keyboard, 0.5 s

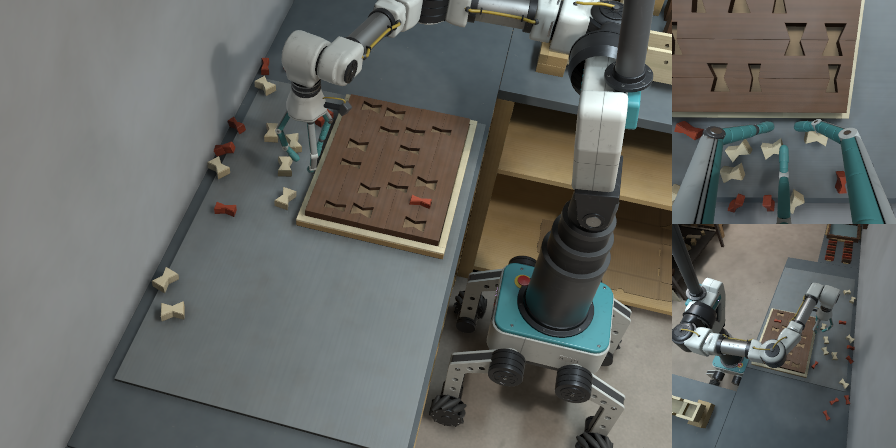R -29 1374 1299, 1 100 0, -71 1 -71, 36, tips 0 -24 200, 21 13 200, -21 12 200. Base. Camera 2259, 2 78 63, 100 -2 0

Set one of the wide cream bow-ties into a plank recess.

> a35 f24 w13 e9 x1
